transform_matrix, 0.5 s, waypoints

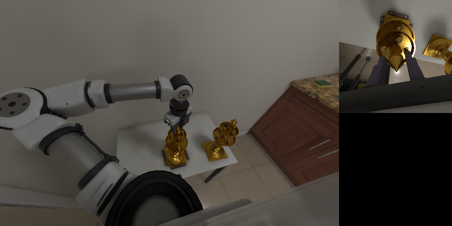R 523 -127 314, 0 -1 -100, 46 -89 1, 37. Base. Head -14 48. Camera 246 -19 748, 65 -16 -74, -25 -97 0
matrix: 0.887 0.461 -0.002 0.523 0.461 -0.887 -0.014 -0.127 -0.008 0.012 -1.000 0.314; gripper: 0.037
base: 0.000 0.000 0.000
head: -0.249 0.838

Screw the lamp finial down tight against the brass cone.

matrix: 0.367 0.930 0.000 0.523 0.930 -0.367 -0.012 -0.128 -0.011 0.004 -1.000 0.314; gripper: 0.000
